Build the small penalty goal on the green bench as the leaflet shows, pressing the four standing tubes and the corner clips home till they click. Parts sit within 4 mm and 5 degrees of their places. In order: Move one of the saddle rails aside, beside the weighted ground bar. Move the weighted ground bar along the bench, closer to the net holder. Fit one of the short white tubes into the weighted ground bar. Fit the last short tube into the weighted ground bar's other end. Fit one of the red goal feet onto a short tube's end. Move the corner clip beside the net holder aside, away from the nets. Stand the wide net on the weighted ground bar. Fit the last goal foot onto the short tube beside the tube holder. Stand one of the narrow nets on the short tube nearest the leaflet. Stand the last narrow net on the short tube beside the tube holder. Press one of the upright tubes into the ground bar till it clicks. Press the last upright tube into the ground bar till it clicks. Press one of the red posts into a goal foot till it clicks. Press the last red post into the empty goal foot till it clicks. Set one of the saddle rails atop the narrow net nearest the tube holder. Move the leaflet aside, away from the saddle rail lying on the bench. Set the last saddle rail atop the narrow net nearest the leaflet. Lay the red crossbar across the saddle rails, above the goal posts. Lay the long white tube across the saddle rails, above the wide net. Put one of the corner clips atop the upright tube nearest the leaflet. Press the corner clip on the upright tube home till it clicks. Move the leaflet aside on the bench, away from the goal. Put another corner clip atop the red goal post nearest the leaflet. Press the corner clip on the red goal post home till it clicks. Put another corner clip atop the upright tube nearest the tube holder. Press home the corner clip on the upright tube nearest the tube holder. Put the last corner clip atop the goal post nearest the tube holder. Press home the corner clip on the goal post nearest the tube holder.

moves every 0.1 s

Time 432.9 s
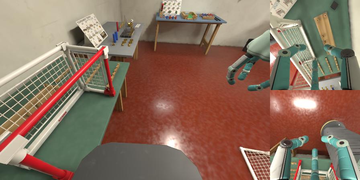C544 R588558320501600500444500417041t500471647i525515647m475514646e632526273 L360546321501600499400501504058t500537647i532482647m468482647e366518258 E503544

L443517499
L446524496
L449530493
L454536490
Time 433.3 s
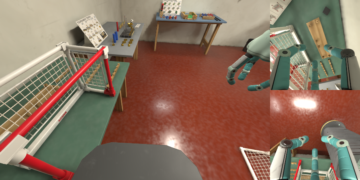C544 R588558320501600500444500417041t500471647i525515647m475514646e632526273 L341555320501600500400501503058t500537647i532482647m468482647e364522259 E503544

L458540488
L460542488e491531499
L461543487e492530501
L461544486
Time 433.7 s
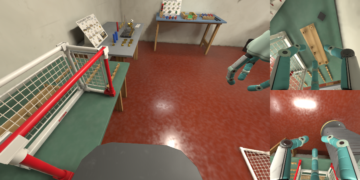C544 R588558320501600500444500417041t500471647i525515647m475514646e632526273 L328569316501600500400501503058t500537647i532482647m468482647e361532259 E503544

L463544486
L466544485
L471543484
L476544481
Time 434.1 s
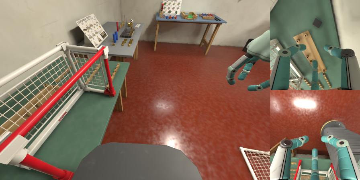C544 R589558320501600500444500417041t500471647i525515647m475514646e633526273 L314587311500600500400500503058t500537647i532482647m468482647e360540259 E503544

L480543480
L484539480
L488532483
L494520489
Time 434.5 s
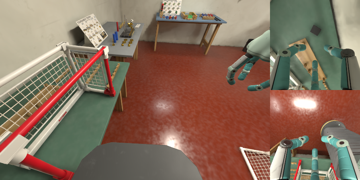C544 R589558320501600500444500417041t500471647i525515647m475514646e633526273 L308601305500600500400500503058t500537647i532482647m468482647e358547256 E503544

hold
L501500498
hold
hold
L498508495
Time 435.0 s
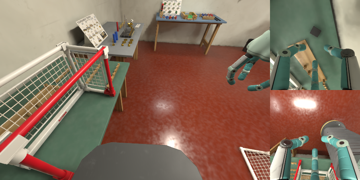C544 R589558320501600500444500417041t500471647i525515647m475514646e633526273 L308602304500600500400500503058t500537647i532482647m468482647e358548255 E503544

L495519490
L491533484
L489539481
L489538481
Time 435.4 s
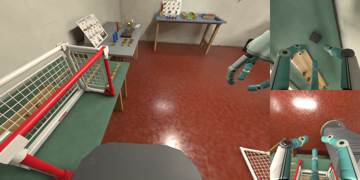C544 R588558320501600500444500417041t500471647i525515647m475514646e633526273 L304614299500600500400500503058t500537647i532482647m468482647e358551253 E503544

L491531484501500500500
L495518490
hold
hold
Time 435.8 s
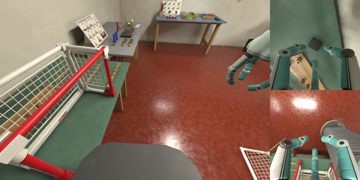C544 R589558320501600500444500417041t500471647i525515647m475514646e633526273 L302621296500600500400500503058t500537647i532482647m468482647e358553253 E503544

hold
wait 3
L502498499
hold
hold
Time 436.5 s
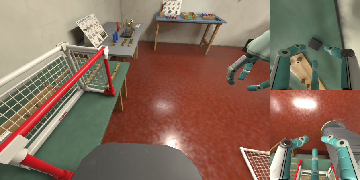C544 R589558320501600500444500417041t500471647i525515647m475514646e633526273 L303621296500600500400500503058t500537647i532482647m468482647e357553253 E503544

hold
L501506499
L501515499
L501524499
L502527500500501501500
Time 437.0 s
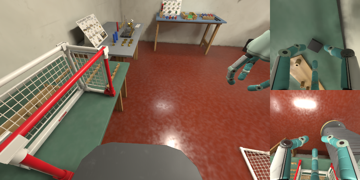C544 R589558320501600500444500417041t500471647i525515647m475514646e633526273 L302626296500600500400500503058t500537647i532482647m468482647e358554254 E503544

L502526500
L501521499
L501512499500500500500
L501504499
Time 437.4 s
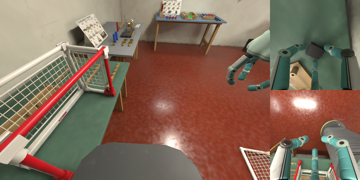C544 R589558320501600500444500417041t500471647i525515647m475514646e633526273 L303634296500600500400500504058t500537647i532482647m468482647e359556257 E503544

hold
hold
hold
Lt500495500i495503500m505503500
hold
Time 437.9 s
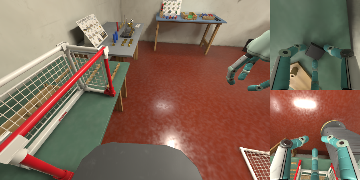C544 R589558320501600500444500417041t500471647i525515647m475514646e633526273 L303635296500600500400500504053t500535647i530483647m470483647e359556258 E503544

Lt500495500i495503500m505503500
Lt500495500i495503500m505503500
Lt500495500i495503500m505503500
Lt500497499i495503498m505503498
Lt500492497i489506495m511506495
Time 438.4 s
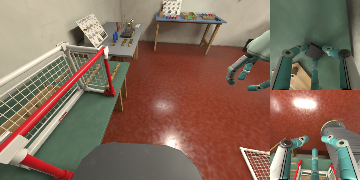C544 R589558320501600500444500417041t500471647i525515647m475514646e633526273 L303635296500600500400500504045t500531647i526485647m474485647e359556258 E503544

Lt500487495i483510492m517510492
hold
hold
L501486499
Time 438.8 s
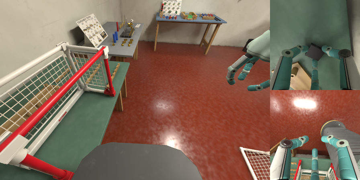C544 R589558320501600500444500417041t500471647i525515647m475514646e633526273 L303635296500600500400500504043t500530646i525486646m475485646e359556258 E503544

L502473500i485508494
L505459503
L508451507
L511446511
